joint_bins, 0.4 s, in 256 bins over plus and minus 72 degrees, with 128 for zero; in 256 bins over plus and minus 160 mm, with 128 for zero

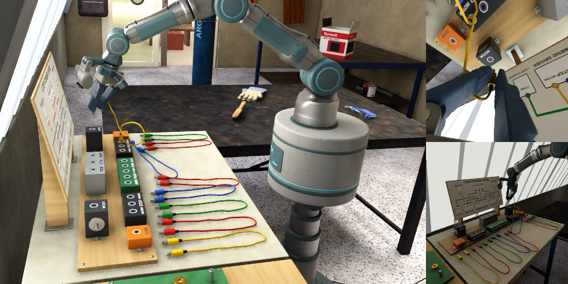R joints 0 52 64 -10 43 53, 819 -36 180, 35 -13 -93, 70 69 17, 11. Torso joints 250. Base. Camera 630 1396 655, -15 -91 -38, -99 13 7

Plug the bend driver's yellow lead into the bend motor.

126 133 130 111 122 135 0 128 128 128 128
